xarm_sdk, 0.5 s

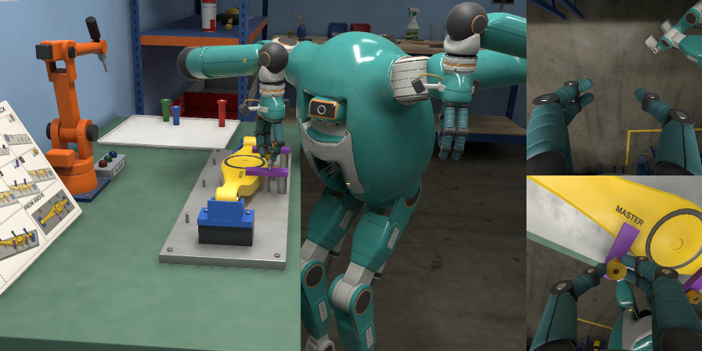R 380 41 926, 0 0 -100, -26 -97 1, 19, tips 0 -18 145, 12 17 146, -12 20 146. L 296 463 1034, 0 -1 -100, -76 -65 1, 59, tips 0 39 145, 12 -38 147, -12 -38 147. Base. Camera 1238 979 1330, -63 -70 -34, -75 66 3
right.set_servo_cartesian([379.9, 41.3, 926.3, 179.7, 0.2, -15.1])
right.set_gripper_position(128)
right.move_thumb(0.0, -17.7, 144.9)
right.move_index(11.5, 17.1, 146.3)
right.move_middle(-11.5, 19.8, 146.4)
left.set_servo_cartesian([296.4, 463.4, 1033.7, 179.4, -0.4, -49.2])
left.set_gripper_position(401)
left.move_thumb(0.0, 38.8, 145.5)
left.move_index(11.5, -37.9, 146.9)
left.move_middle(-11.5, -37.6, 146.6)
base.move(0.0, 0.0, 0.0)

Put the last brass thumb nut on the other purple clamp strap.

right.set_servo_cartesian([381.1, 41.3, 920.9, 179.7, 0.2, -15.2])
right.set_gripper_position(29)
right.move_thumb(0.0, -2.1, 138.1)
right.move_index(11.5, 5.4, 142.1)
right.move_middle(-11.5, 6.6, 141.5)
left.set_servo_cartesian([296.3, 463.9, 1033.8, 179.4, -0.5, -49.1])
left.set_gripper_position(408)
left.move_thumb(0.0, 39.7, 145.4)
left.move_index(11.5, -38.6, 146.9)
